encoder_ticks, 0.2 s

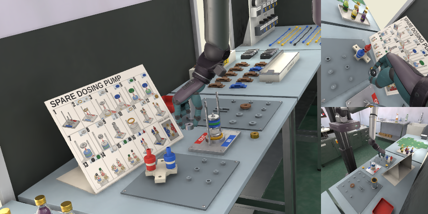R joints -31 80 -26 100 -40 -48 36, 508 139 924, 0 1 -100, 77 64 1, 12, tips 15 28 124, 15 65 125, 7 45 63, -10 42 56, -22 42 51. Torso joints 971. Base. Camera -12 1119 1369, 50 -80 -32, -86 -49 -13
1690,2959,1755,3180,1596,1501,2455,12,15,28,124,15,65,125,7,45,63,-10,42,56,-22,42,51,971,0,0,2048

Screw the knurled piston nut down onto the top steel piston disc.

1733,2870,1705,3245,1440,1445,2470,0,16,43,120,17,52,122,7,45,62,-11,44,55,-21,41,52,972,0,0,2048
